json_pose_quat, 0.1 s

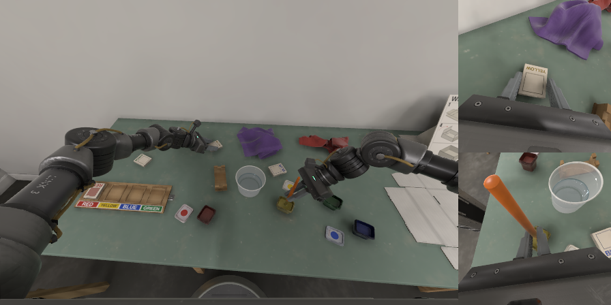R 418 -211 93, -13 66 -74, 98 19 0, 10. L 738 82 21, 41 -67 -62, -85 -52 0, 51. Base. Head 0 48. Camera 129 0 641, 67 0 -74, 0 -100 0
{"right": {"position": [0.418, -0.211, 0.093], "rotation": [0.276, -0.595, -0.720, -0.228], "gripper": 0.010}, "left": {"position": [0.738, 0.082, 0.021], "rotation": [0.214, 0.784, -0.440, 0.381], "gripper": 0.051}, "base": [0.000, 0.000, 0.000], "head": [0.000, 0.839]}

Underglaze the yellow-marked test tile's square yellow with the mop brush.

{"right": {"gripper": 0.000}, "left": {"rotation": [0.214, 0.785, -0.440, 0.381], "gripper": 0.042}}
